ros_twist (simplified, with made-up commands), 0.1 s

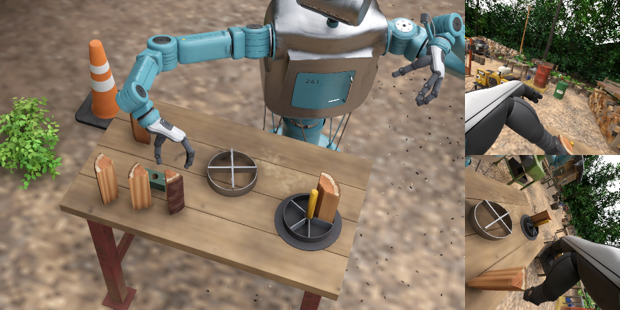R 525 -514 1004, 42 -2 -91, 22 97 8, 67, tips 16 6 125, 21 87 126, 5 88 126. L 465 138 1208, 31 -82 -49, -95 -29 -11, 96, tips 15 12 123, 21 -106 124, 4 -106 125. Base. Camera 1598 -474 2391, -61 7 -79, 8 100 3

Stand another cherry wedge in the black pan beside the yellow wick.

right_twist: {linear: {x: -0.036, y: -0.225, z: -0.028}, angular: {x: 0.05, y: 0.00, z: -0.29}}
right_gripper: {position: 0.067}
right_thumb: {thumb_x: 0.000, thumb_y: 0.000, thumb_z: 0.000}
right_index: {index_x: 0.000, index_y: 0.000, index_z: 0.000}
right_middle: {middle_x: 0.000, middle_y: 0.000, middle_z: 0.000}
left_twist: {linear: {x: 0.000, y: 0.000, z: 0.000}, angular: {x: 0.00, y: 0.00, z: 0.00}}
left_gripper: {position: 0.096}
left_thumb: {thumb_x: 0.000, thumb_y: 0.000, thumb_z: 0.000}
left_index: {index_x: 0.000, index_y: 0.000, index_z: 0.000}
left_middle: {middle_x: 0.000, middle_y: 0.000, middle_z: 0.000}
cmd_vel: {linear: {x: 0.000, y: 0.000}, angular: {z: 0.00}}
